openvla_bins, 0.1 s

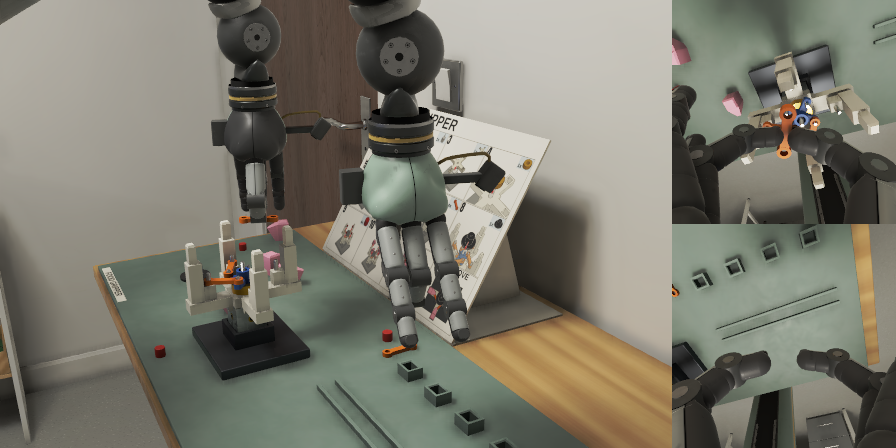R 66 70 715, 4 95 32, 18 31 -93, 20, tips 0 -20 129, 23 101 131, 0 18 130, -23 102 129. L -99 -7 958, 2 95 32, 5 32 -95, 2, tips 0 12 129, 23 -78 145, 0 -8 131, -23 -79 145. Base. Camera 479, -4 -95 -32

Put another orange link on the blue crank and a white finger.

128 128 128 128 128 128 39 128 128 128 128 128 128 128 128 128 128 128 128 128 136 130 129 128 128 0 128 128 128 128 128 128 128 128 128 128 128 128 128 128 128
